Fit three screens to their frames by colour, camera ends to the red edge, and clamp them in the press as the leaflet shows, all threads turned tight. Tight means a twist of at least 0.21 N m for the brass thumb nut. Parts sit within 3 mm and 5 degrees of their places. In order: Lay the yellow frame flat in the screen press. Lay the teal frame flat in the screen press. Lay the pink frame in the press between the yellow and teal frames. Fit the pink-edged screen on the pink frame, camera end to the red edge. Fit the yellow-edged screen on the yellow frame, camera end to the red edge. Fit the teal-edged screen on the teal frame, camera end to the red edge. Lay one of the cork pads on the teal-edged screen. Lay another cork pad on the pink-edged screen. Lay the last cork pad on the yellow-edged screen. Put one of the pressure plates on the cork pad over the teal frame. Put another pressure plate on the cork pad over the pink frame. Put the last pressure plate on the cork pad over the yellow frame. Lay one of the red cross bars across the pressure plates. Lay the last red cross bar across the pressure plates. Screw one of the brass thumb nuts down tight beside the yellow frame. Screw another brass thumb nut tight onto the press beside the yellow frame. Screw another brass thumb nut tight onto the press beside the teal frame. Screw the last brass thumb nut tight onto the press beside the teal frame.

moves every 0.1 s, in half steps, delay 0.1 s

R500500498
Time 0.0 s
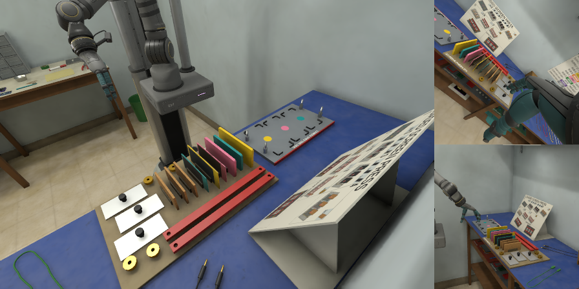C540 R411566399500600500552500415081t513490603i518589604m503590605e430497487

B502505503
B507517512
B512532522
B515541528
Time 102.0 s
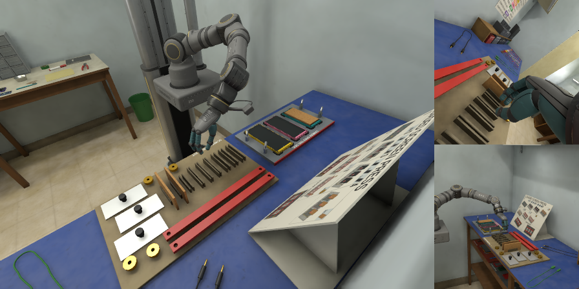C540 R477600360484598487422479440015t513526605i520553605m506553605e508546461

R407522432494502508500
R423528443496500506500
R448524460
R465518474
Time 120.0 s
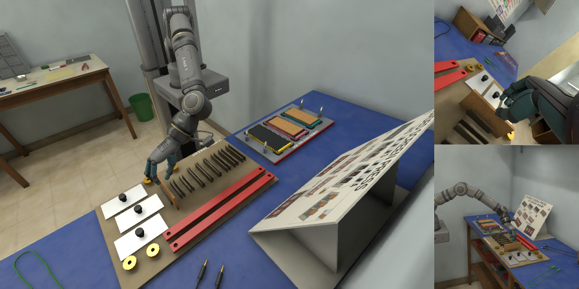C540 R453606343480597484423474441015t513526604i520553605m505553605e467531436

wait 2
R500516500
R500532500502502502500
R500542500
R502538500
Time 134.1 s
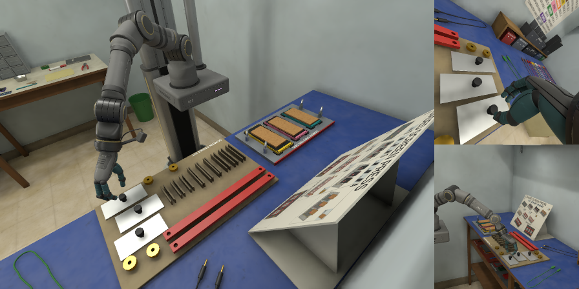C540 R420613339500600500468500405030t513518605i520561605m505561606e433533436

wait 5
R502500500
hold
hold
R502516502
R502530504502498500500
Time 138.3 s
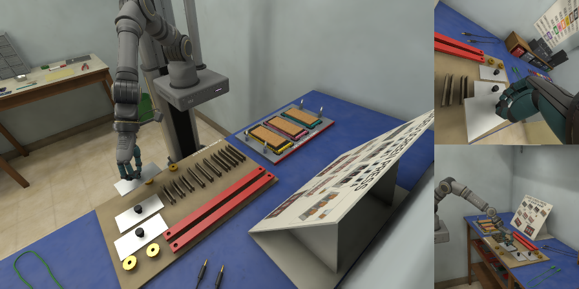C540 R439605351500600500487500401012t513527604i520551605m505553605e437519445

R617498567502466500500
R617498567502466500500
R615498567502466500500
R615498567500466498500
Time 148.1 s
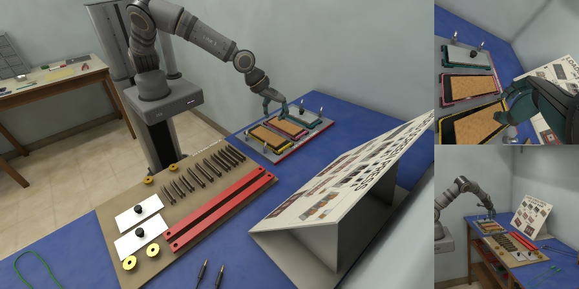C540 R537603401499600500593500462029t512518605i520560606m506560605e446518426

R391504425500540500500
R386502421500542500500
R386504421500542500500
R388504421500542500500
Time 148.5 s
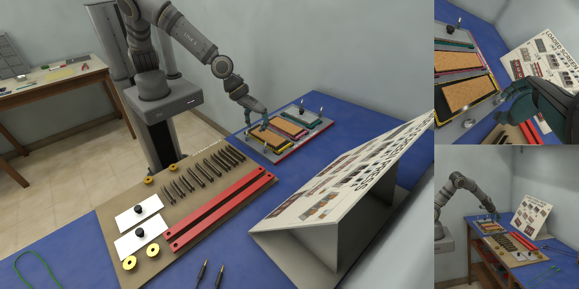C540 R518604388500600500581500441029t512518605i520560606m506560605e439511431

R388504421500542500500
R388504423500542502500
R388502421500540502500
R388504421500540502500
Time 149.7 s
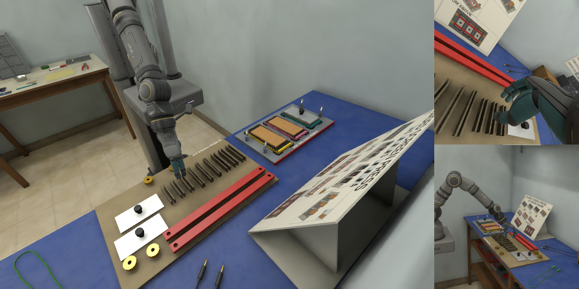C540 R460606347501600501518500402029t512518605i520560606m506560605e428510428

R388502423498540502500
R391504425500540502500
R407514436500534500500
R430526451500526500500
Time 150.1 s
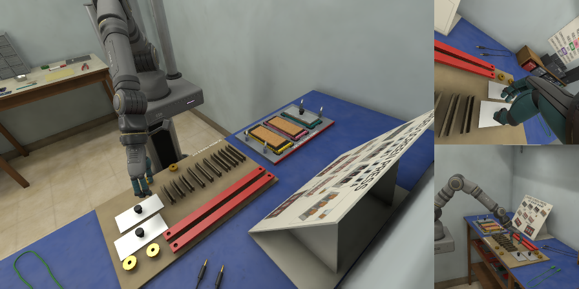C540 R441607334500600500495500400029t512518605i520560606m506560605e424515422

R461532472500516500500
R481528485
R496520494
R498512498
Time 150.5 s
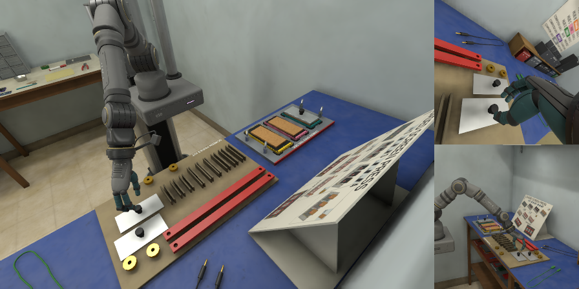C540 R436612330500600501488501401029t512518605i520560606m506560605e425519418

R500506500
hold
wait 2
R500500500
hold
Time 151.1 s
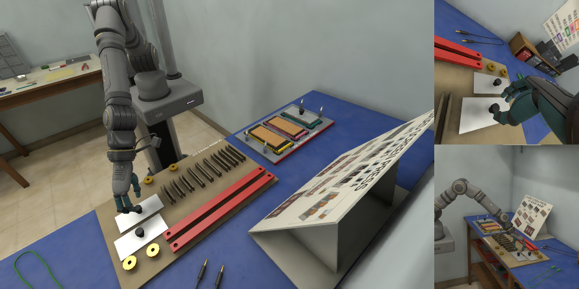C540 R435613330500600500488500401029t512518605i520560606m506560605e425519418

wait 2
R498514498
R498528498498500500500e507514488
R498540498
R500536500
R498526500
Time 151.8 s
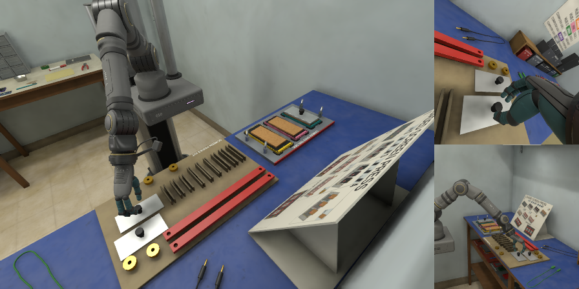C540 R435618330500600500488500401029t512518605i520560606m506560605e427522416

hold
hold
hold
Rt501504500i500496500m500497500
Rt501506500i500494500m500495500
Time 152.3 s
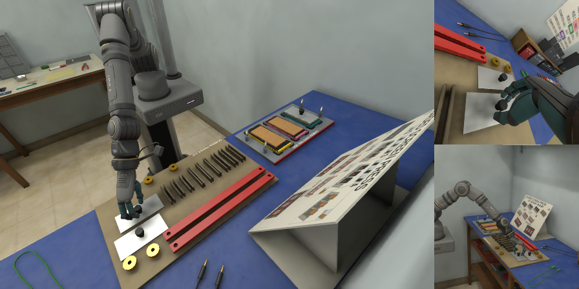C540 R435620330500600499488500401028t512519605i520560606m506560605e428523415

Ri500494500m500494500
Rt500505500i500493500m500494500
Rt500504500i500494500m500494500
Rt500504500i500493500m500494500
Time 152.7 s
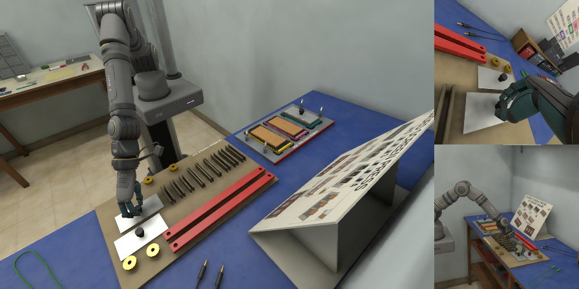C540 R435620330500600499488500401016t513525605i521552606m506553606e428523415

Rt500503499i499497499m500498499
Rt501510497i498495498m499497498
Rt501516495i498493497m499494497
Rt502517494m499493497
Rt502517494i499491497m500492497
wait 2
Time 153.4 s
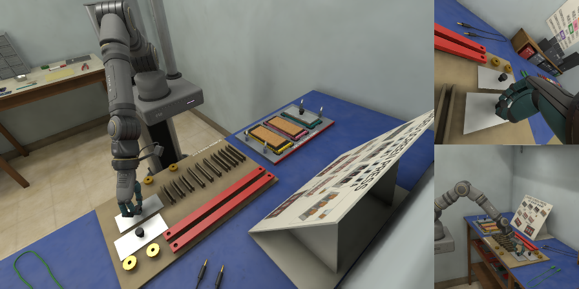C540 R435620330500600499488500401012t513527604i521551606m505552605e428523415

hold
R500494500
R500472500
R502446502
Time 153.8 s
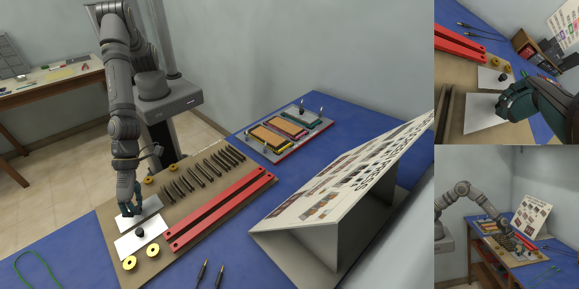C540 R435620330500600499488500401012t513527604i521551606m506552605e427522416

R514424509500496500500
R531416523500488500500
R562436543500478500500
R585462560500468500500
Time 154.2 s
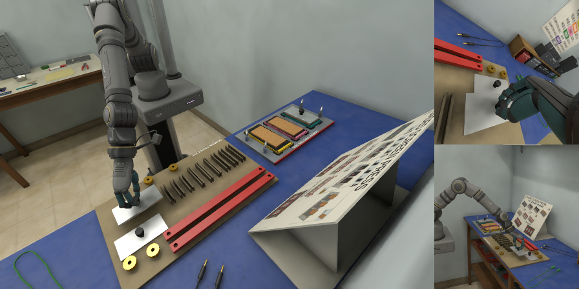C540 R438608332500600499492499400012t513527604i521551606m506552605e424515422

R605486573502462500500
R609494575502458500500
R610496577502458500500
R610496577500458500500
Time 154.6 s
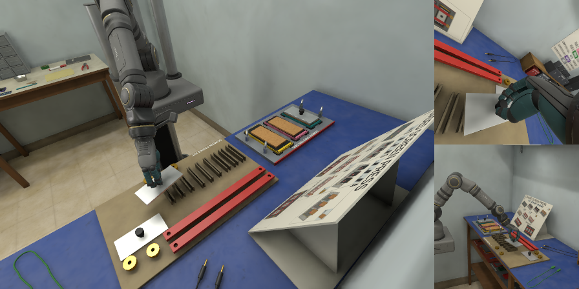C540 R456604344500600499514499401012t513527604i521551606m506552605e427510429

R612496579500458500500
R612496577500460500500
R610496577502460500500
R610496577502458500500e508496508
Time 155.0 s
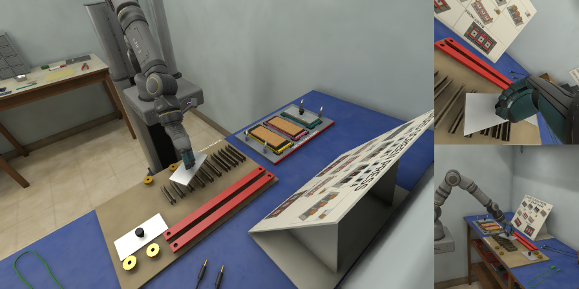C540 R475604358500600499538499408012t513527604i521551606m506552605e431507433

R610496577502458500500e506500502
R610496577500458500500e510504498
R610496577500460498500
R610496577500460498500
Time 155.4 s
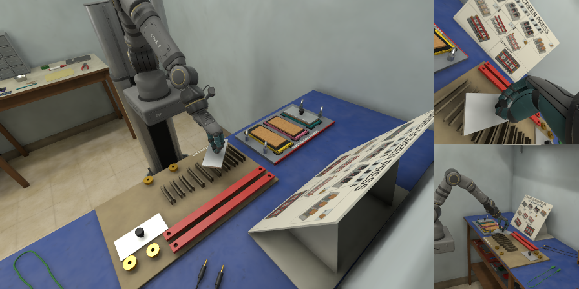C540 R494603371499600499560500420012t513527604i521551606m506552605e433508434

R610496577502458498500
R610496577502458500500t502516495i497490496
R610496577500458500500
R610496577500458500500
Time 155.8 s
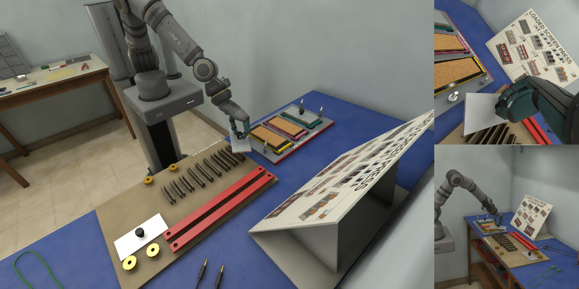C540 R514603385500600500578500438012t513526604i520550606m506552605e437510431

R608496577500458498500
R607496575502460498500
R610494577500460498500
R610496577500460500500
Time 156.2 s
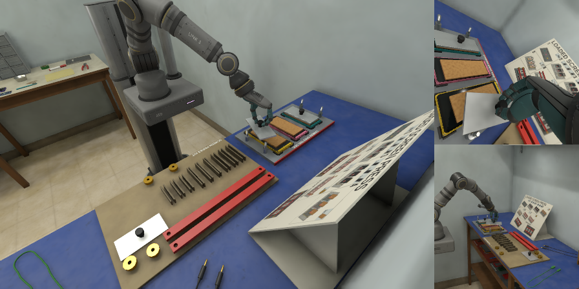C540 R533602399500600500591500459012t513526604i520550605m506551605e444517426

R607498575500458500500e555562472
R599506572500462498500e557570473
R576526555500470498500e551564482
R550546536500480498500
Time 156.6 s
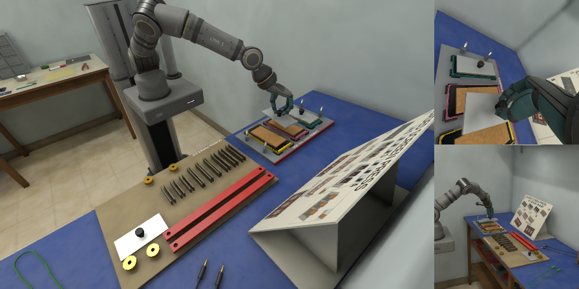C540 R552603412500600500598500482012t513526604i520550605m506551605e454528422

R523550515
R508540504
R500522500
R498512498
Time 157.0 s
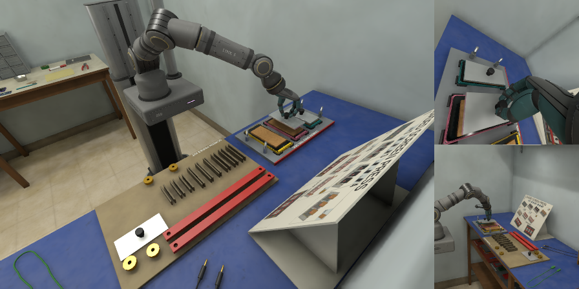C540 R556611415500600500599500489012t513526604i520550605m506551605e458533422

Ri499491497m499492496
hold
hold
hold
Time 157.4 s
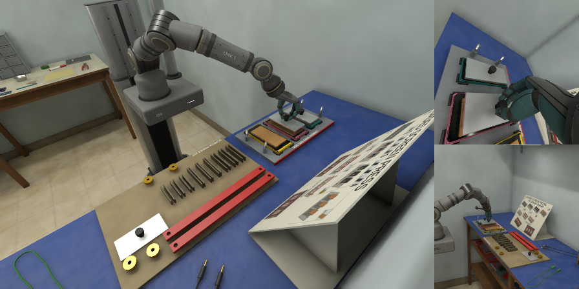C540 R556612415500600500599500488012t513526604i521550605m505551605e458533422

hold
R500508500
R500516498
R500520498
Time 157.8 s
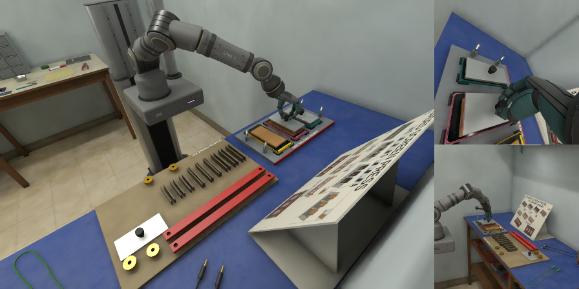C540 R556613415500600500599500488012t513526604i521550605m505551605e459534422

R500516498
hold
hold
hold
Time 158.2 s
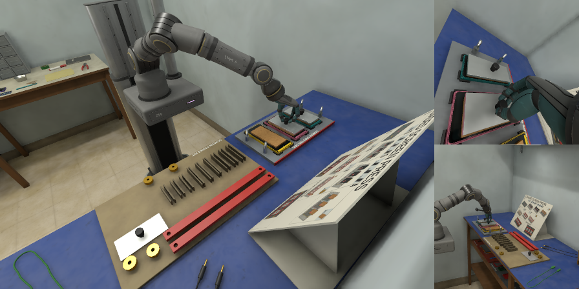C540 R557616415500600500599500488014t513525605i521551606m505552605e459535422

R498500498t501513496i498493498m500495498
Rt500504499i499498499m500498499
Rt500499500i500501500m500501500
Rt500499500i500501500m500501500
R498498500t500498500i500502500m500502500
Rt500498500i500502500m500502500
Rt500494500i500507500m500506500
Rt500494500i500508500m500508500
Rm500506500
Rt500498500i499503500
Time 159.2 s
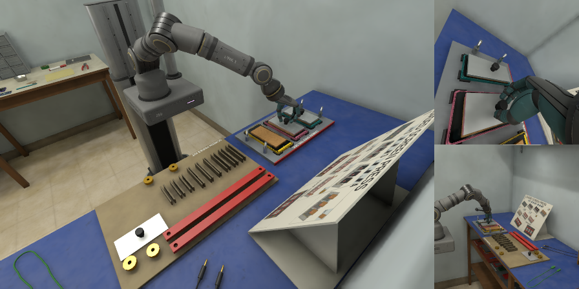C540 R556615415500600500599500488028t513519605i521559606m505559605e459535422

hold
hold
Rm501500500
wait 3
R498472498
R494446494
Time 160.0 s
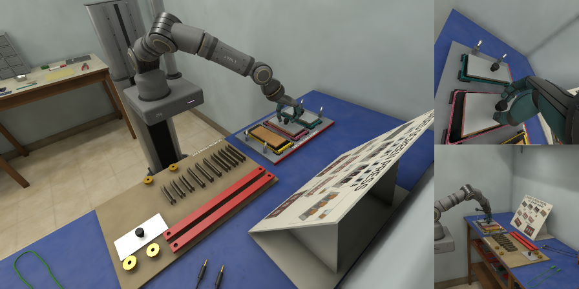C540 R556615415500600500599500488030t512518605i520561606m506561605e459534422

R475430477500510500500
R448436454500520500500
R423458431500530500500
R408480418502536500500
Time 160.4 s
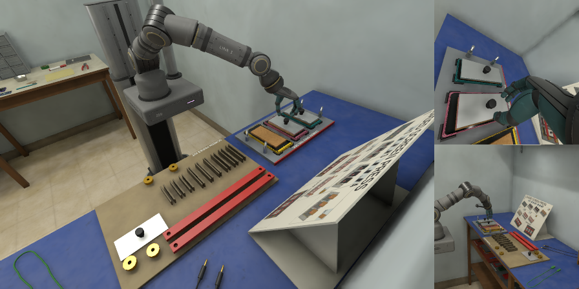C540 R551605410500600499598499481030t512518605i520561606m506561605e452526422

R400496412502540500500
R398502410500542502500
R398502410500542502500e457464514
R400502412500540502500
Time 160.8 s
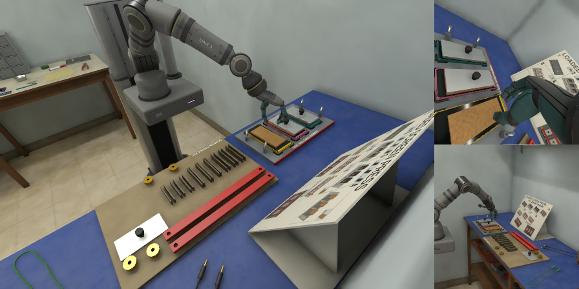C540 R534604395501600500591499459030t512518605i520561606m506561605e443517425

R400502410500540500500
R400502410500540500500
R400502410500540500500
R400502410500540502500
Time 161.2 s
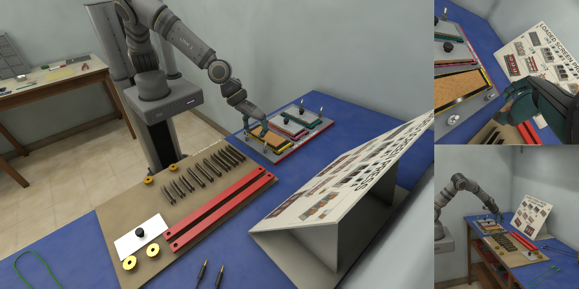C540 R517604380501600500578499438030t512518605i520561606m506561605e437514427

R398504410500540502500
R398502412500542502500
R398504412500542500500
R400502412500542500500
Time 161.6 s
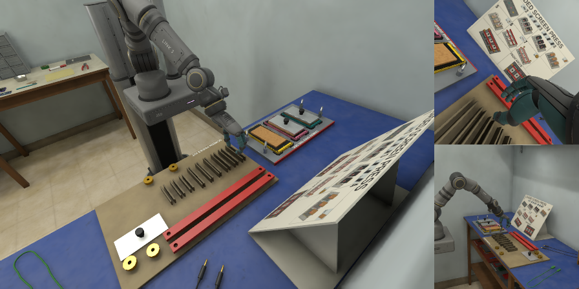C540 R499605364500600500561500421030t512518605i520561606m506561605e434512427

R400502410500540500500e479510483
R400502410500540502500e479514479
R400502410500540502500e481516475
R400502410498540500500e485518475
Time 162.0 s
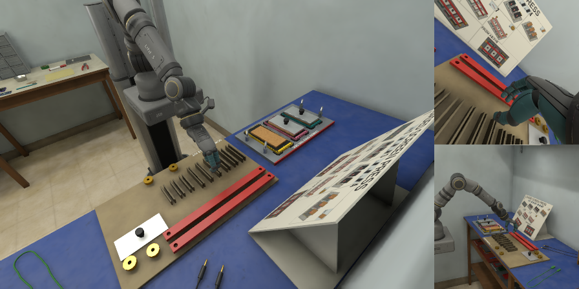C540 R482605349500600501539500408030t512518605i520561606m506561605e430515423

R400502410498540500500
R400502410498540500500
R400502412500542500500
R400504412500542500500
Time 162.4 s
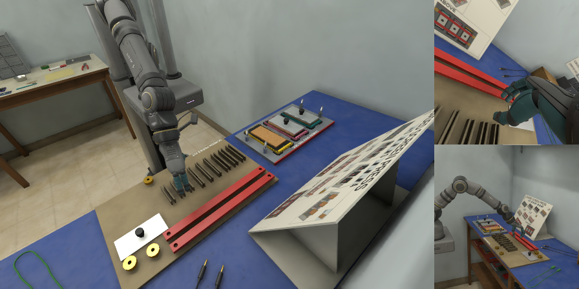C540 R464606333500600500516500401030t512518605i520561606m506561605e427519418

R402504412500540500500
R404506414500538502500
R421514429498532502500
R440526449498524502500
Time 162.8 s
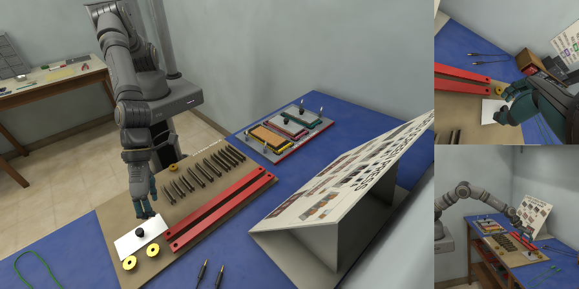C540 R447607318500600501492501400030t512518605i520561606m506561605e425528411

R467530471498514500500
R483528485
R496520494
R500512498
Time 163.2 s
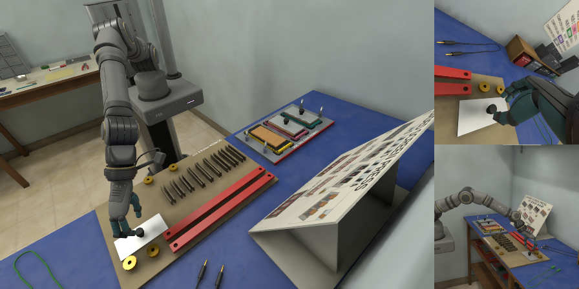C540 R441612313500600500483500401030t512518605i520561606m506561605e425533408

R502506500
hold
hold
hold
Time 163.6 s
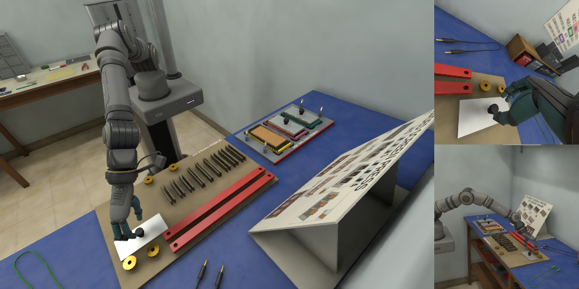C540 R441613313500600500483500401030t512518605i520561606m506561605e426533408

hold
R500514502500502500500
R500530502
R500540504
R500538502
